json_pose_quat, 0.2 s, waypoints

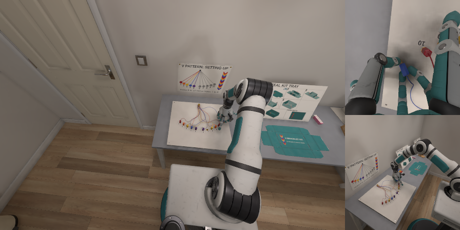R 627 -173 840, -14 -14 -98, 68 71 -20, 24, tips 0 -20 145, 108 -35 133, 12 16 146, -12 16 146, -111 -36 131. Base. Camera 16 193 1703, 58 6 -81, 10 -100 0
{"arm": {"position": [0.627, -0.173, 0.840], "rotation": [0.037, -0.370, -0.924, 0.091], "gripper": 0.024, "thumb": [0.000, -0.020, 0.145], "index": [0.108, -0.035, 0.133], "middle": [0.012, 0.016, 0.146], "ring": [-0.012, 0.016, 0.146], "little": [-0.111, -0.036, 0.131]}, "base": [0.000, 0.000, 0.000]}

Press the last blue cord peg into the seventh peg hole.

{"arm": {"position": [0.627, -0.173, 0.847], "rotation": [0.062, -0.367, -0.915, 0.158], "gripper": 0.028, "thumb": [0.000, -0.021, 0.146], "index": [0.112, -0.037, 0.130], "middle": [0.013, 0.018, 0.147], "ring": [-0.013, 0.018, 0.146], "little": [-0.112, -0.036, 0.130]}}
